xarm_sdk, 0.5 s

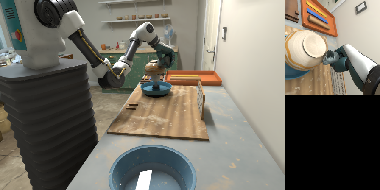R 461 -388 193, -10 -30 -95, 96 -27 -1, 0, tips 15 47 121, 22 59 125, 4 55 125, -13 51 122, -28 54 109. Base. Camera -405 -890 412, 73 58 -36, 60 -80 -5
arm.set_servo_cartesian([461.3, -388.0, 193.0, -179.1, 18.3, 74.8])
arm.set_gripper_position(0)
arm.move_thumb(14.9, 46.9, 120.7)
arm.move_index(22.3, 59.2, 125.4)
arm.move_middle(3.8, 55.0, 124.6)
arm.move_ring(-12.7, 51.5, 121.9)
arm.move_little(-27.9, 53.7, 109.3)
base.move(0.0, 0.0, 0.0)

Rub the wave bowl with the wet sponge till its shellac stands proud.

arm.set_servo_cartesian([423.2, -375.1, 187.6, -179.1, 15.3, 64.5])
arm.move_thumb(18.8, 65.4, 111.2)
arm.move_index(20.0, 42.9, 119.1)
arm.move_middle(4.4, 48.0, 121.2)
